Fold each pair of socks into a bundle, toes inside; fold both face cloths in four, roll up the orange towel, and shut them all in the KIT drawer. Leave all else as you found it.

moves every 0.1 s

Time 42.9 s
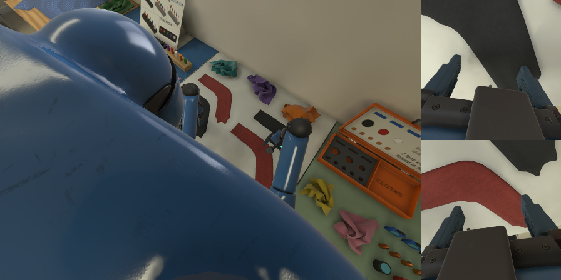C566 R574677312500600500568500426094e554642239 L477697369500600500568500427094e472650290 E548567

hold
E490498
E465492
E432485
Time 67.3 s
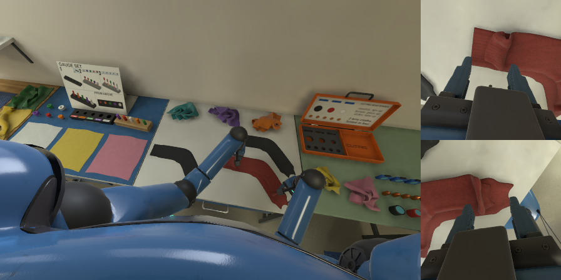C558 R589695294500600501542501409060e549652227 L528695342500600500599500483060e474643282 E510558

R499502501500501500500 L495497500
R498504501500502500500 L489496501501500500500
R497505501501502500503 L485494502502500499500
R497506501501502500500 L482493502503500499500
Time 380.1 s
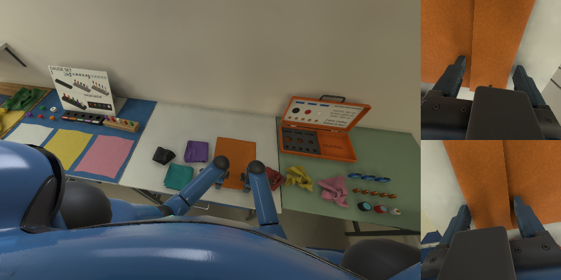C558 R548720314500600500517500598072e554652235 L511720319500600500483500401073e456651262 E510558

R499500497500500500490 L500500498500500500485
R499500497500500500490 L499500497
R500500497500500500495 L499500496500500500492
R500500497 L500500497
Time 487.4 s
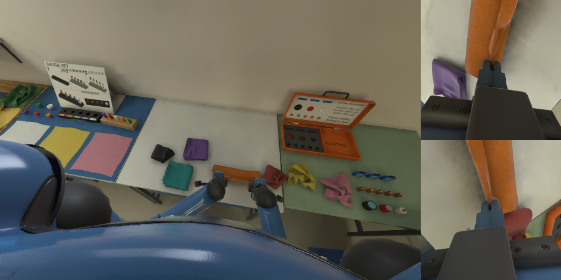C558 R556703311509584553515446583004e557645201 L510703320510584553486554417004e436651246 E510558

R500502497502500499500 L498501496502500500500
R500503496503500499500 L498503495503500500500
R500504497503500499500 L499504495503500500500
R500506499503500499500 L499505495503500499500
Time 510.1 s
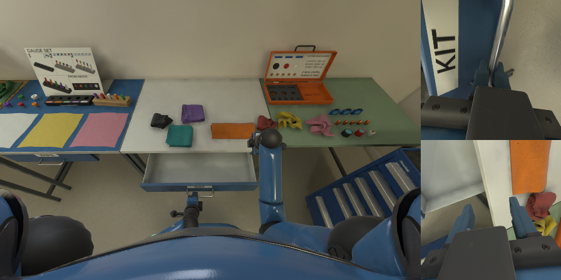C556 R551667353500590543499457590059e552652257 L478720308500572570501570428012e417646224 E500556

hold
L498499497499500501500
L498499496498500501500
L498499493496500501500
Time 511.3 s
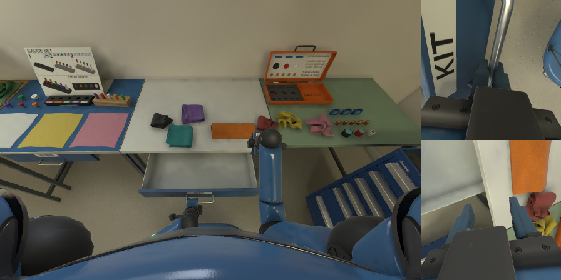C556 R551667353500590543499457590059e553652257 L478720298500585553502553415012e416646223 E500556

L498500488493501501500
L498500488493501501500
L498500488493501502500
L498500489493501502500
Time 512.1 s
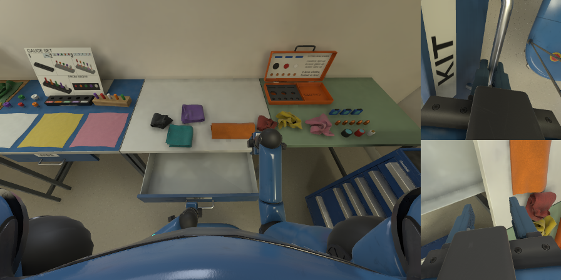C556 R551667353500590543499457590059e552652257 L478720292501592540502540408012e416645222 E500556

L497500497499501502500
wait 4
L498500498499501502510
L497500498499501502508
hold
hold
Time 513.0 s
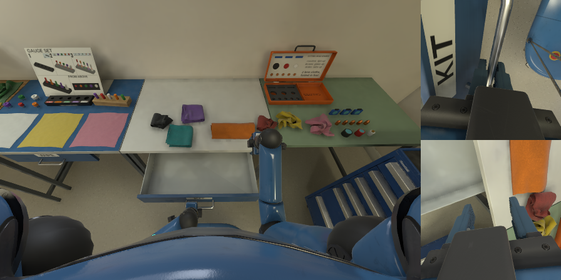C556 R551667353500590543499457590059e552652257 L478720292500592539502539408016e416645222 E500556

hold
hold
L501500501500500500508
hold
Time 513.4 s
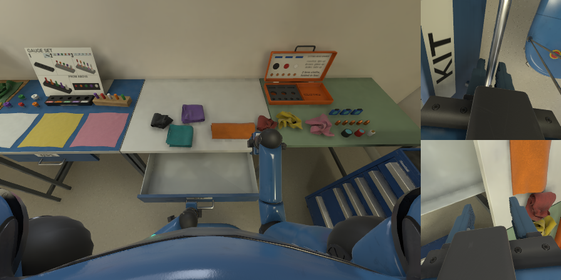C556 R551666353500590543499457590059e553652257 L478720291500592539501539408020e416645222 E500556

hold
hold
hold
hold
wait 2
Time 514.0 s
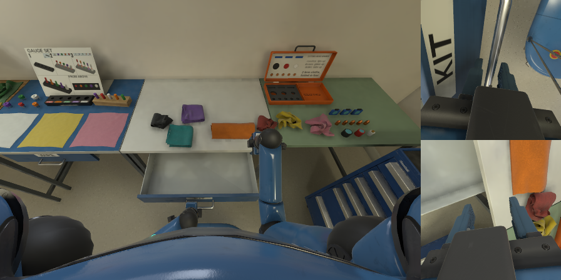C556 R551667353500590543499457590059e553652257 L478720292500592539501539408028e416645222 E500556

L500498499
L500495497
L500491495
L500488494
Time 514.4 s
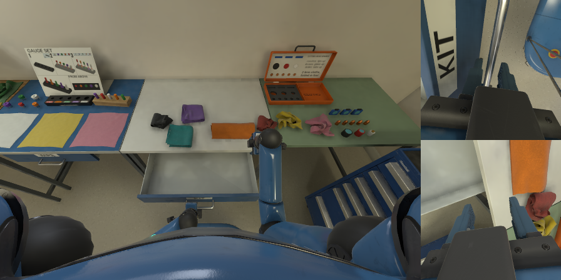C556 R551666353500590543499457590059e553652257 L478718290500592539501539408028e415645222 E500556

L500483494
L499478495
L498473497499500500500
L497469498
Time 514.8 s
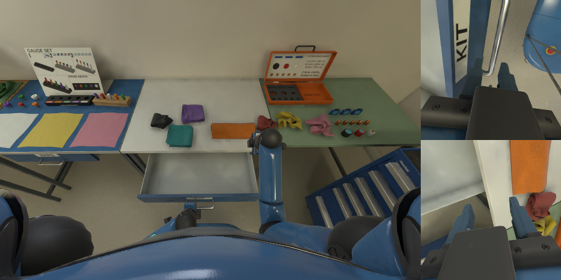C556 R551667353500590543499457590059e553652257 L477707288500592538501538408028e412643221 E500556

L494467499499500500500
L492467502499500500503
L491468507
L489470513500500501506
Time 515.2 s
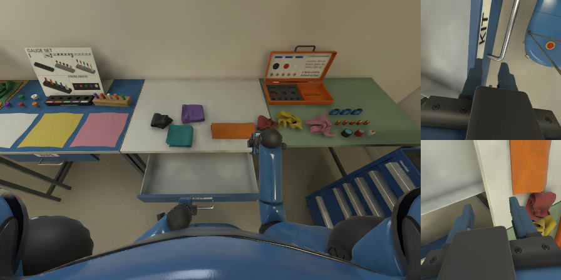C556 R551666353500590543499457590059e553652258 L473692290500593537501537407028e412642217 E500556

L487471519
L487474522500500500508
L488479524
L488484525500500500510
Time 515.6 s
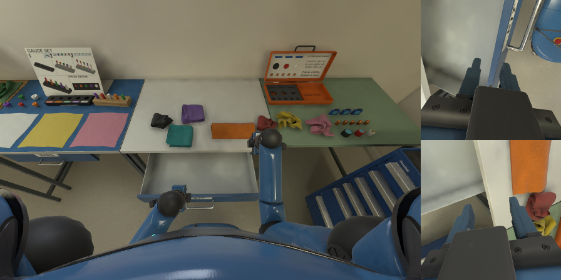C556 R551666353500590543499457590059e553652258 L468682300501593537500537407038e423644213 E500556

L489487527499500500500
L490489528
L491490530499499501500
L491491532498499501504
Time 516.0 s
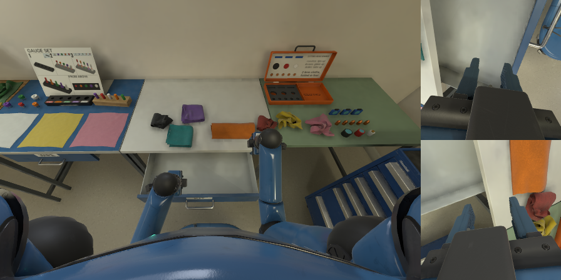C556 R551666353500590543499457590059e553652258 L463677313500594535501535406042e436649220 E500556

L491492534498500500500
L492493535498500500500
L493495535
L493496536499500501503
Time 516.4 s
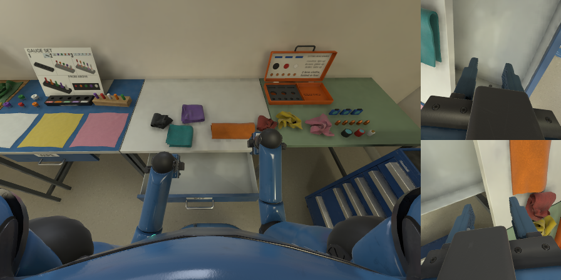C556 R551666353500590543499457590059e553652257 L460675328500595532501532405045e443652236 E500556

L494497535498500500500
L495498534498500500500
L496499534498500500500
L496500533498500500500
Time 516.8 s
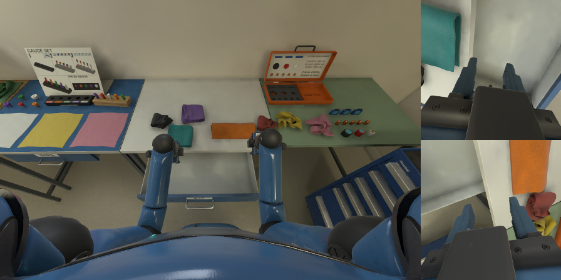C556 R551666353500590543499457590059e553652257 L457674344500596529501529404045e447652253 E500556

L496500532498500500500
L497500531498500500500
L497500528
L498501524499500500500
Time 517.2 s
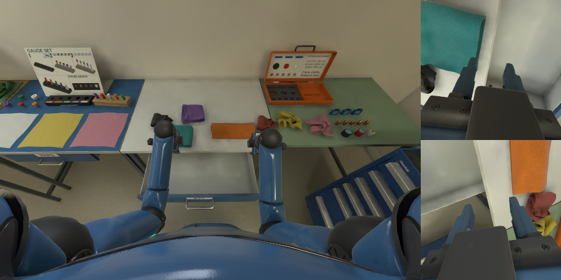C556 R551667353500590543499457590059e553652257 L456675357500597526500526403045e448650267 E500556

L499501519498500501500
L499501515
L500500510500500500500
L500500506
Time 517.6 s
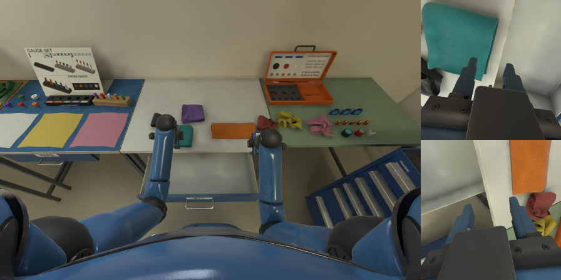C556 R551667353500590543499457590059e553652257 L456675363500597524500524403045e448647274 E500556

hold
hold
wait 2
L500501501500500500503
L500502503499500500505
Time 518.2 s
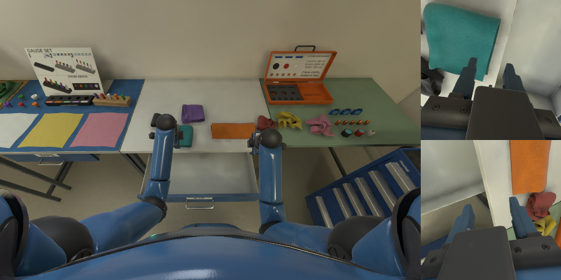C556 R551666353500590543499457590059e553652257 L456675363500597524500524403045e448647275 E500556

L500504506
L500506509499500500509
L500508509498500500500
L500509509498500500503
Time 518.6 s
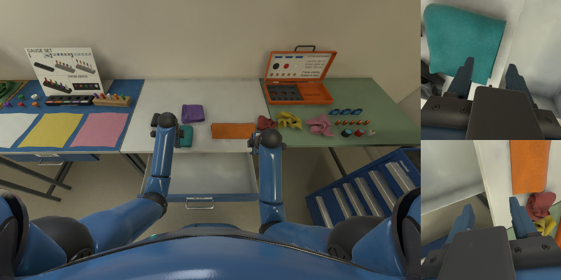C556 R551666353500590543499457590059e553652257 L456678367500598522500522402054e449646279 E500556

L500510508
L500509506499500500500
L500509505
L499510504499500500500
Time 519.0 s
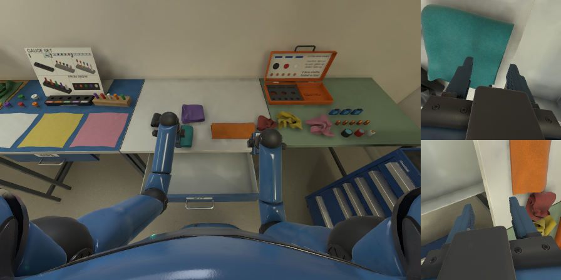C556 R551666353500590543499457590059e553652257 L456683370500598520500520402057e449645281 E500556

L499512503
L500512503
L501511502
L500510502
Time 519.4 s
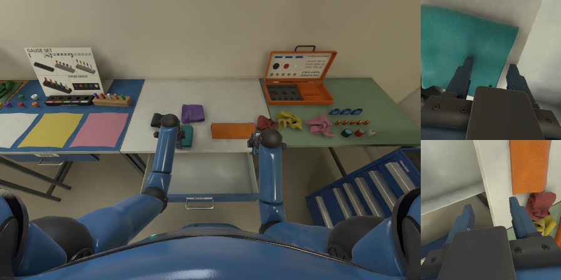C556 R551667353500590543499457590059e553652257 L456688371500598519500519402057e449645282 E500556

L500508501
L500506500
hold
R500500501499500500500
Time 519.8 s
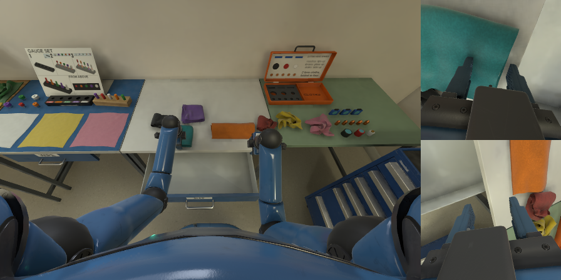C556 R551666353500590543499457590059e553652258 L455689372500598520500520402057e448645282 E500556

hold
hold
hold
L500504500501500500497
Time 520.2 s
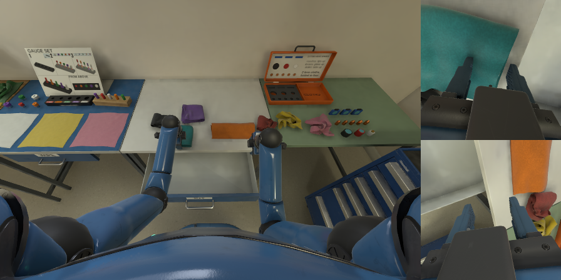C556 R551666353500591542499458591059e553652258 L455689372500598520500520402057e448645282 E500556

L500504501502500500500
L500504502503500500495
L500504503504500500500
L500504503504500500493
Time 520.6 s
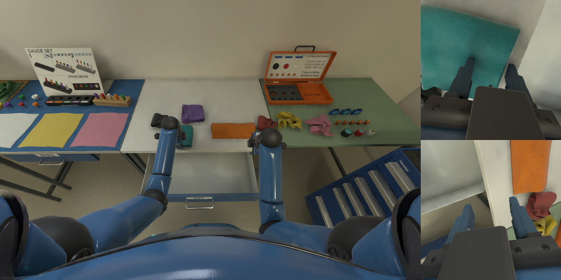C556 R551666353500591542499458591059e553652259 L455689373500597524500524403046e448645281 E500556

L500505504504500500500
L500504504504500500495
L500504505504500500500
L500504505504499500495
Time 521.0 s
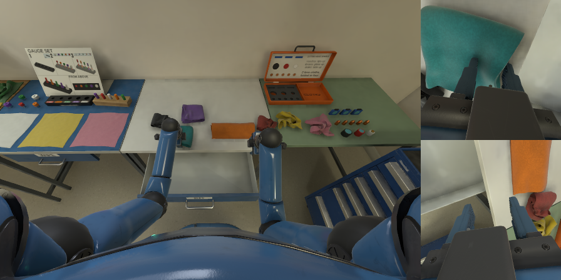C556 R551666353500591542499458591059e553652259 L456689374500596529500529404037e448646279 E500556

L500504506504499500500
L500504504503500500494
L500504505504500500500
L500503504504500500496
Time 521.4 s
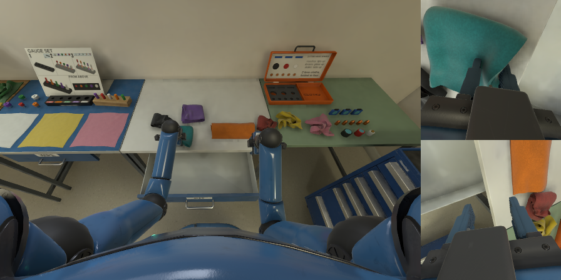C556 R551666353500591542499458591059e553652259 L456689374500595532501532405032e448647277 E500556

L500503505504500500500
L499502504504500500493
L499502504504500500500
L500502503503500500490
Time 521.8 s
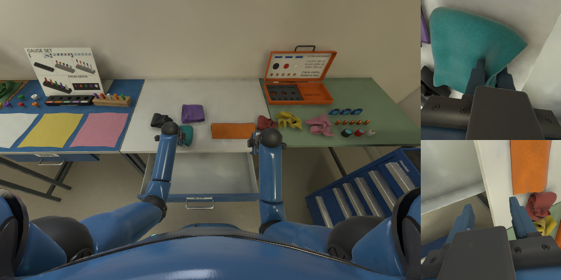C556 R551666353500591542499458591059e553652258 L455689376500592538501538408017e448647275 E500556

L500501503502500500490
L500501503501500500493
L500501503501500500493
L500501503501500500493
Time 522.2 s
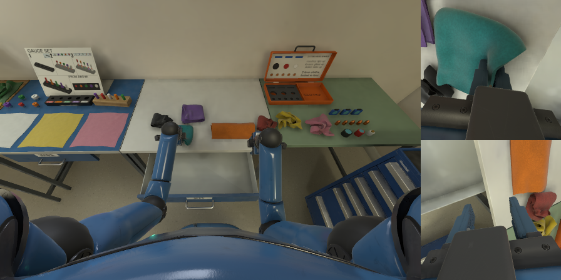C556 R551666353500591542499458591059e553652258 L456688378500591541501541409013e448647275 E500556

hold
L500502500500500500494
L500502500500500500494
L500502500500500500495
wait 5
L499501499
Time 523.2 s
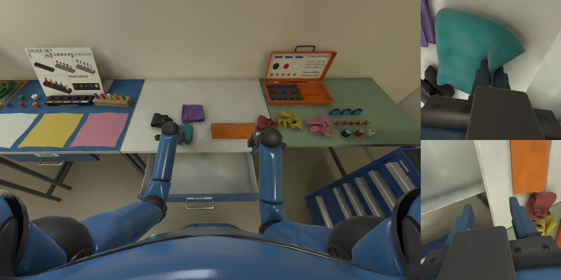C556 R551666353500591542499458591059e553652258 L456688378500591541501541409011e448647275 E500556

L499500498
L500499495
L500497493501500500500
L499495491
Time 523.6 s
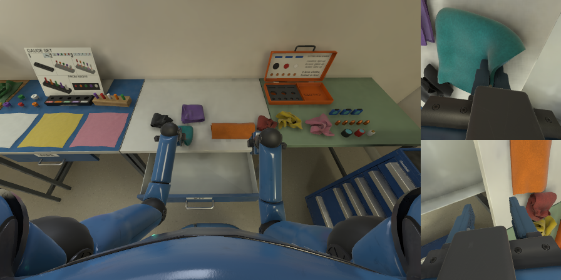C556 R551666353500591542499458591059e553652258 L455687375500591541501541409011e448648273 E500556

L499495490501501500500
L498497488502502500500
L496499485502503500500
L494500483501503500500
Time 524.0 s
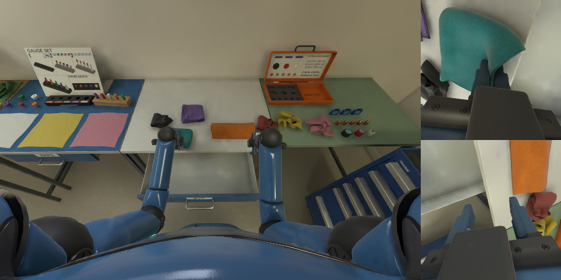C556 R551666353500591542499458591059e553652258 L454686369501591542498542409011e447650267 E500556

L492500482501504500500
L490500482501504500500
L489500482501504500500
L490500483501504500500
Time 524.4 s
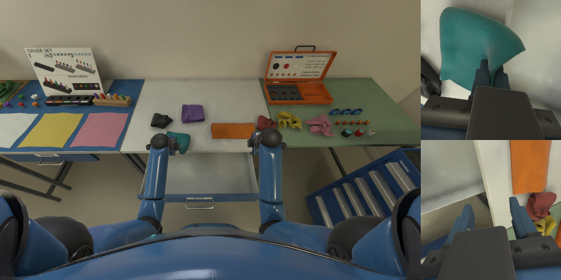C556 R551666353500591542499458591059e553652258 L450686361504590543493543410011e446652259 E500556

L489501484
L490503485
L489506485
L489509485
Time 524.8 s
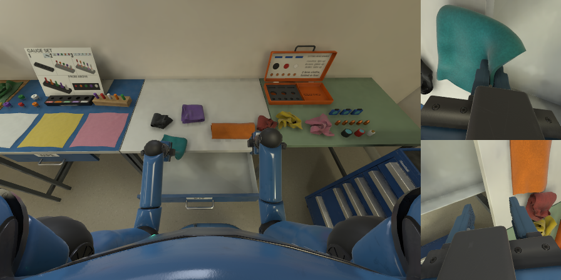C556 R551666353500591542499458591059e553652258 L446688355504590543492543410011e445652252 E500556

L489511485
L490512486501501501500
L491513487500501500500
L492513489499500500500
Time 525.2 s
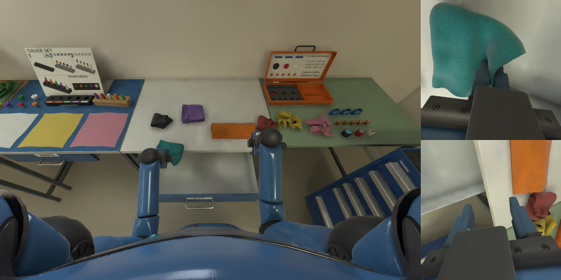C556 R551666353500591542499458591059e553652258 L441694348505590543492543410011e445653245 E500556

L493515490499499501500
L493516491499498501500
L494517492499498500500
L495518492499498500500
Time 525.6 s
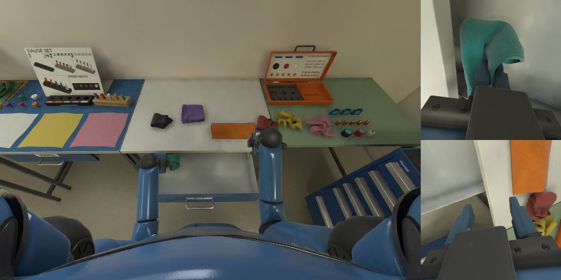C556 R551666353500591542499458591059e553652258 L438702344503591541494541409011e445653241 E500556

L495518492499498501500
L495519493499497501500
L496519493499497500500
L497519493498497500500
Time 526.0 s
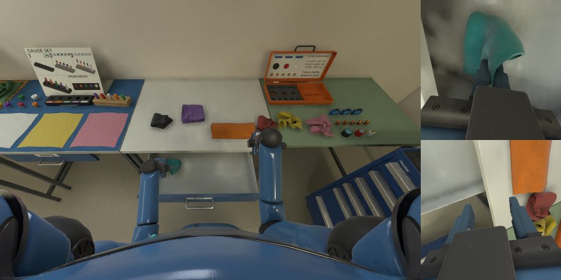C556 R551666353500591542499458591059e553652258 L436710341501592539498539408011e446653239 E500556

L498518492497497500500
L499517490497498500500
L499515487497498500500
L499512485496499500500
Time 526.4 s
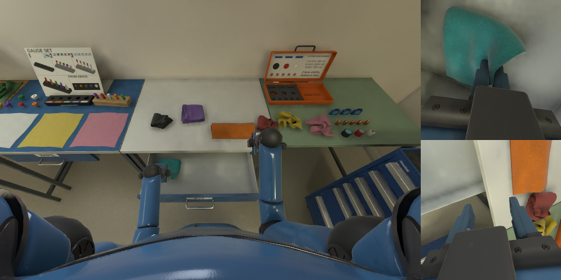C556 R551666353500591542499458591059e553652258 L435717336500594535500535406011e446653237 E500556

L499509484495500500500
L500506485495500500500
L500504487496500500500
L500503489497500500500
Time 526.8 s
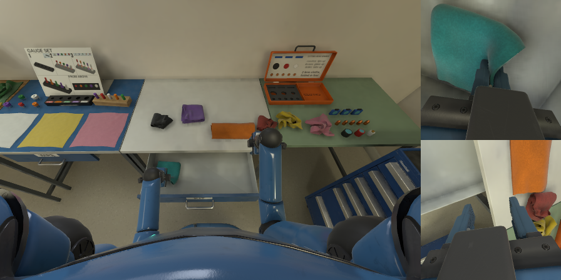C556 R551666353500591542499458591059e553652258 L435720330500595530500530405011e446652235 E500556

L500502491497500500500
L500501493
L500501496
L500501498
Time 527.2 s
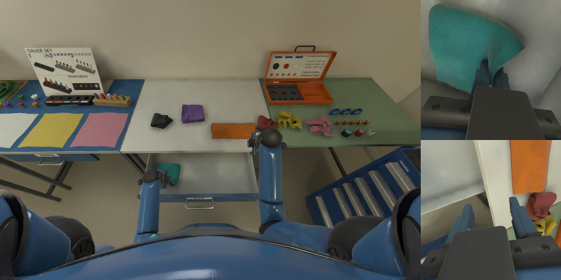C556 R551666353500591542499458591059e553652258 L435720328500596529500529404011e447652233 E500556

hold
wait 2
L500500500499499500504
hold
L500500500499500500510
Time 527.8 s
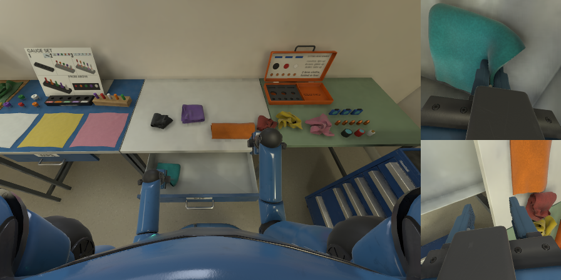C556 R551666353500591542499458591059e553652258 L435720328500596528501528404012e447652233 E500556

L500500499499500500505
L500500500499500500506
hold
L500499500
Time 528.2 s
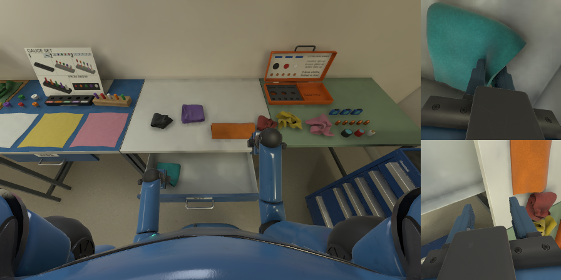C556 R551666353500591542499458591059e553652258 L435720328500596527500527404017e447652233 E500556

hold
hold
hold
hold
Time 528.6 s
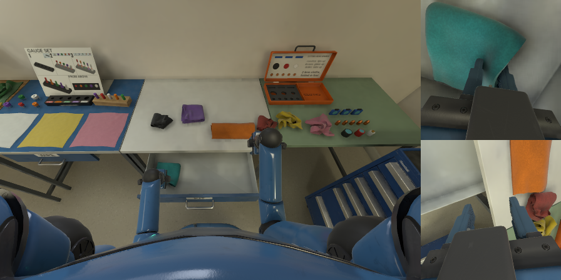C556 R551666353500591542499458591059e553652258 L435720328500596527501527404026e447652233 E500556

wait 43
L500500500500500500506
hold
hold
hold
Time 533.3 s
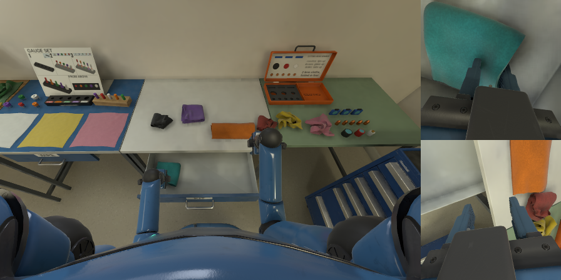C556 R551666353500591542499458591059e553652258 L435720328500596527501527404032e447652233 E500556

hold
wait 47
L500498500499500500500
L500496499497500500500
L500493498495500500500
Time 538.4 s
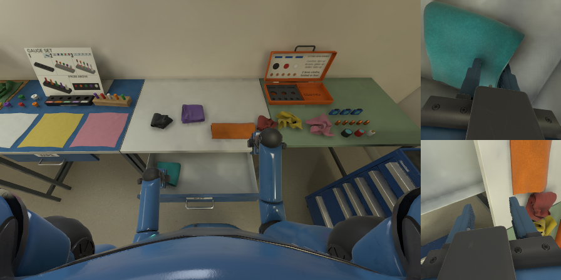C556 R551666353500591542499458591059e553652258 L435719327500597524501524403032e446652234 E500556

L500492496493500500497
L500492490492500500500
L500494484492500500496
L500494483494500500500
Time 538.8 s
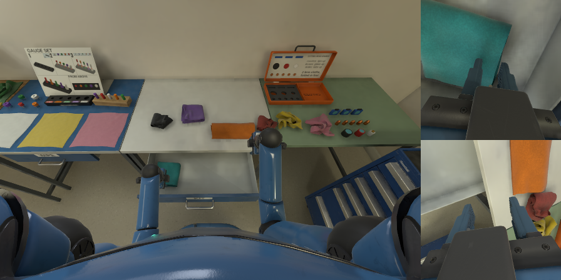C556 R551666353500591542499458591059e553652258 L435716322500599513501513401028e446652236 E500556

L500492486496500500500
L500487492
L500482498501500500500
L500478501
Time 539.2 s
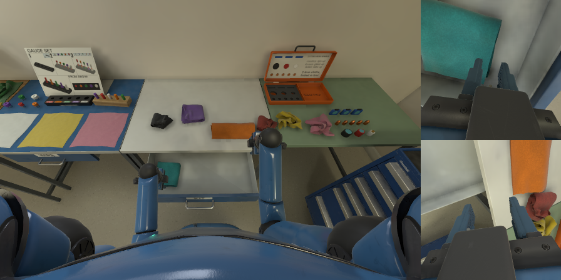C556 R551666353500591542499458591059e553652258 L435709320500599512501512401028e447652233 E500556

L500477501502500500500
L501478502503500500500
L501480502504500499505
L502482504505500499500
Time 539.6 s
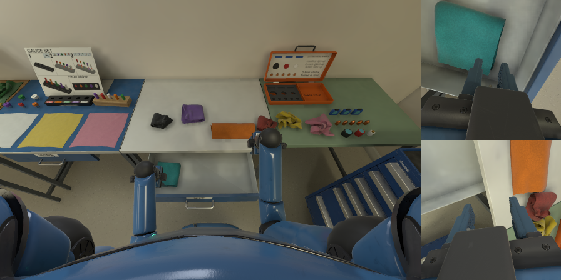C556 R551666353500591542499458591059e553652258 L436700321500598518501518402030e447652232 E500556

L504483507505500500508
L506483509506500500500
L508483511506500500503
L509484513506500500500
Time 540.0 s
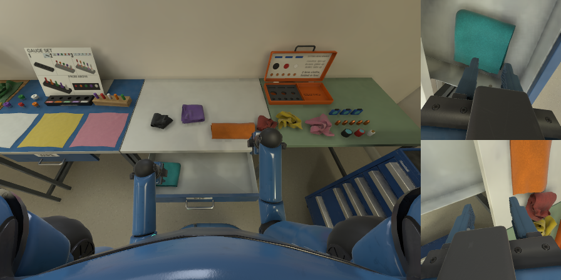C556 R551666353500591542499458591059e553652258 L439692325500597526501526403039e446652231 E500556

L510484514506500500503
L511485515505500500500
L512487516505500500500
L510489514505500500500
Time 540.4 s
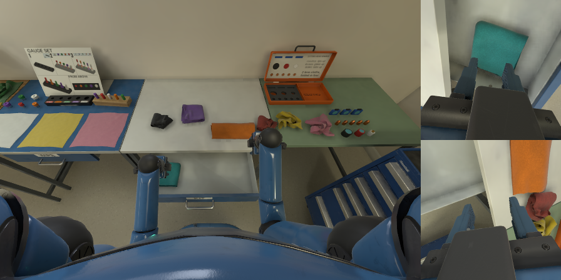C556 R551666353500591542499458591059e553652258 L444686332500594534501534406042e445652234 E500556

L508492511504500500503
L506494508
L504496505502500500500
hold
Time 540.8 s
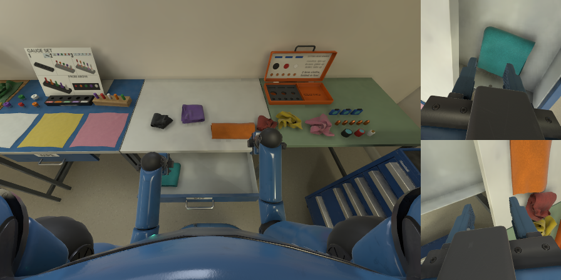C556 R551666353500591542499458591059e553652258 L446684335499593538501538407045e445652236 E500556

hold
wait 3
L499500499
hold
hold
